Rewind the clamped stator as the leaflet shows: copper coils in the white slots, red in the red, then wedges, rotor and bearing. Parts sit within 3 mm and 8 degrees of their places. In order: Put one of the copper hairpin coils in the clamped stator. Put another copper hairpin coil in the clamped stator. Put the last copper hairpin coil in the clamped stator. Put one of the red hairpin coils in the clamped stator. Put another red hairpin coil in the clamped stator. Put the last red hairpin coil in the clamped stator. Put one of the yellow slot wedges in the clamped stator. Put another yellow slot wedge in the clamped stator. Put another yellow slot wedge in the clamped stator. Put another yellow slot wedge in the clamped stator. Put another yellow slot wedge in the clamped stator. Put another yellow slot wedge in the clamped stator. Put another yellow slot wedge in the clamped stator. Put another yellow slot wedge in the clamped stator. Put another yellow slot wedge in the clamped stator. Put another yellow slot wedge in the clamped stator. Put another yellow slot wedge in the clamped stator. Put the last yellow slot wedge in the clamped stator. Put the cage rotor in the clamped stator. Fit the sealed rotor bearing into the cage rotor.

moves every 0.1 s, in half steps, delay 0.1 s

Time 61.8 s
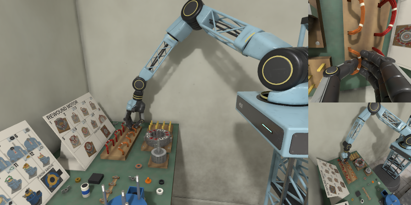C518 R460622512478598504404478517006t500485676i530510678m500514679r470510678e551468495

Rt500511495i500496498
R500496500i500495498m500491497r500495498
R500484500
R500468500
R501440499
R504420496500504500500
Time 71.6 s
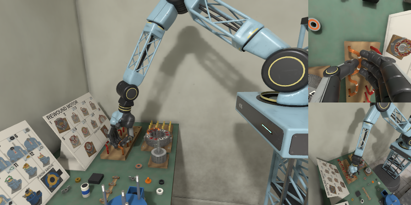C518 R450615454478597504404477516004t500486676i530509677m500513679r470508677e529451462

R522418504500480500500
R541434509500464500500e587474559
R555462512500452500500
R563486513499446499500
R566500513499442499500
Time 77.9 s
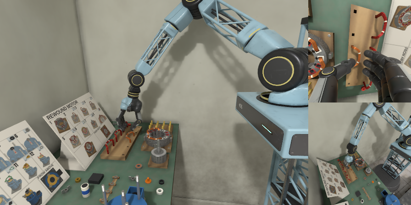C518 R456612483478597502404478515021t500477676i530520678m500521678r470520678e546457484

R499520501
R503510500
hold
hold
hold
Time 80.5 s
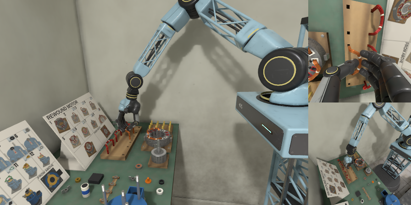C518 R456607483477597504405477519000t500491674i530507676m500512677r470507677e548450479

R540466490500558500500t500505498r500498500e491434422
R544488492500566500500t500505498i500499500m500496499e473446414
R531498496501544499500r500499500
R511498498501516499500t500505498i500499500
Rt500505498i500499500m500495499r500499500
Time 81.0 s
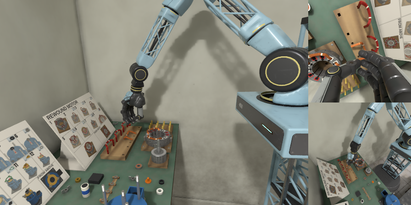C518 R465601482481597514422476558000t500493673i530505676m500512677r470504676e545439464

hold
Rt500499501i500502501m500498500r500502501
R500500500500500500500t500496502i500506503m500500501r500506502
Rt500482508i500521508m500514505r500517506
Rt500460511i500562508m500537507r500559508
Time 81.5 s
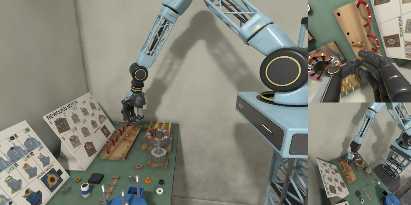C518 R465601482481597514422477558000t500491674i530508678m500513678r470507677e544439464

Rt500434506i500600489m500555505r500599490
Rt500432497i500596474m500554499r500598477
Rt500452494m500538495
Rt500472493i500527481m500528493
Rt500486495i500511491r500509492
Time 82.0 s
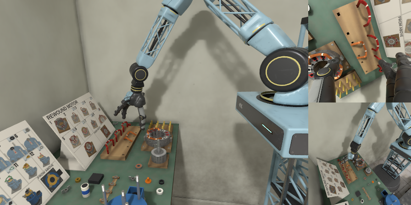C518 R465601482481597514422477558136t500418680i530618663m500577682r470618663e544439464

Rt500491496r500505495
R500500500500502500500t500498498m500500499
R497502500501506499500t500503498m500494499
R494504500502512496500t500508499m500491499
R493510501500524492500t500510499m500490499
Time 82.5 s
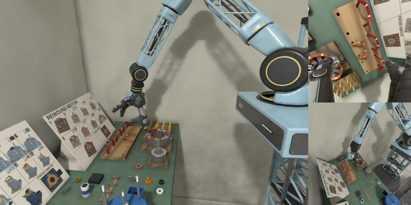C518 R465601482482597515423477559152t500410677i530625656m500586679r470619662e544439463

R490512501502532490500t500510500m500490500
R486514502502536487500t500509500m500490500
R484514501503536486500t500508500m500489500
R486516502501536486500t500506500m500489500
R487516504501538486500t500506499m500490500e462536500
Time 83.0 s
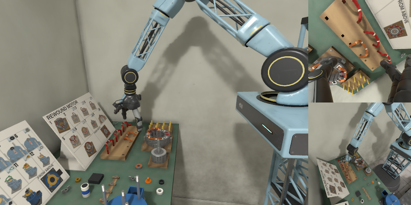C518 R462604482498598519443483580120t500425676i530625656m500569678r470619662e532445458

R487516504499538487500t500507499m500495500
R486516502499536487500t500508499m500496500
R486516502496536487500t500506500m500499500
R486514505496538487500t500500501i500498502m500492500r500504496
R487516507495538488500t500498500i500499500m500499500r500505495
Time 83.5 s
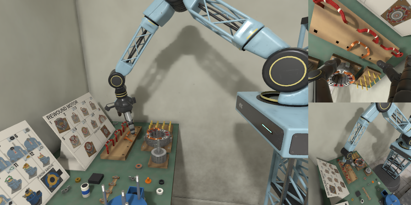C518 R459608483514598515469490595105t500433676i530625656m500561678r470619662e525454459

R487516507495536488500t500502500
R487516507495536488500i500501499m500503500r500505496
R488516505493536490500t500505500e482548522
R488516505492536491500r500505496
R490514507492532491500r500504496
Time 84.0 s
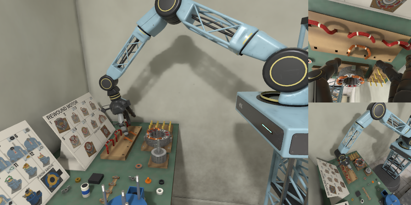C518 R456612484528596503503496600102t500435676i530625656m500560678r470621660e518466463

R493512504495522494500
R496508501496514496500
Rr500501499
hold
hold
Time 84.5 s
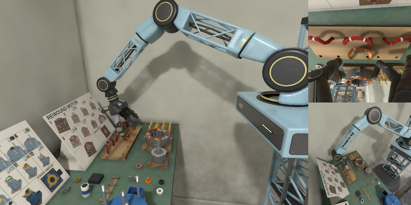C518 R454615485532594492522500598100t500437676i530625656m500560678r470625657e516473466

R500502500m500499500
R500508500t500501500m500498500
R500518500t500505500i500497503m500493500r500497503
R500524500501500501500t500501500i500500501m500499500r500500501
R501528501t500504500i500498502m500495500r500498501
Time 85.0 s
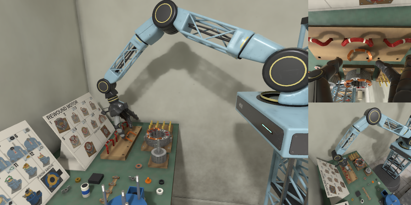C518 R454617485532594493521500598095t500439676i530624657m500557678r470624657e515475466

R503526500t500500499i500501499m500502500r500501499
R500520500t500500499i500501499m500502500
R500512500t500499500r500503497
R500506500r500504496
Rr500504496
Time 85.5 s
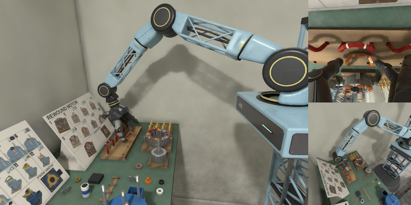C518 R454623485532595493521500598096t500439676i530623658m500558678r470621660e514478467

Ri500502498r500503497
Rt500504500m500496500r500504497
Rt500505500m500495500
Ri500502498m500495500
Rt500503500i500502498m500495500
Rt500502500m500495500
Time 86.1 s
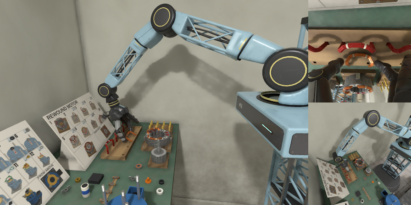C518 R454623485532595493521500598087t500443676i530623659m500554678r470624657e514478467

Rt500502500m500495500
Rt500504500m500495500
Rt500505500m500495500
Rt500501500m500499500
Rt500504500i500501499m500492499r500498502
Rt500509499i500497502m500485498r500493506
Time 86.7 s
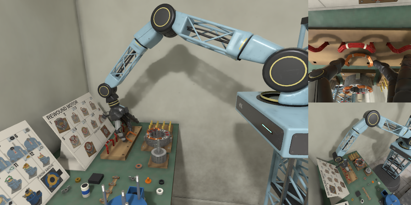C518 R454623485532595493521500598081t500445676i530622659m500549678r470625657e514478467

Rt500512499i500493505m500480497
Ri500492506m500482498r500493506
Rt500514499i500495504m500481497r500492506
Ri500498501r500492506
Ri500499500r500492506
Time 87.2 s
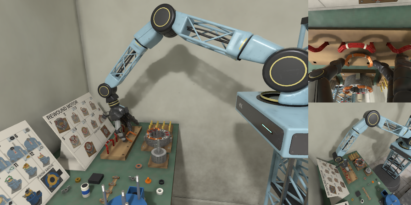C518 R454623485532595493521500598078t500446676i530609669m500547678r470613666e514478467

Rr500492505
Ri500495503
Ri500493504r500498501
R500496500i500493504r500496502
R500490500r500495503
